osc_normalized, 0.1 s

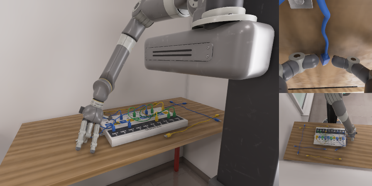R 515 289 12, 1 45 -89, -99 14 5, 22, tips 0 -24 158, 30 125 157, 0 21 160, -30 125 157. Base. Camera -218 405 404, 83 -50 -23, -52 -85 -1

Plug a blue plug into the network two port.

[0.000, 0.000, 0.000, 0.000, 0.000, 0.000, 0.73, 0.000, 0.015, 0.000, 0.000, 0.000, 0.000, 0.000, -0.015, 0.005, 0.000, 0.000, 0.000, 0.000, 0.000, 0.000]
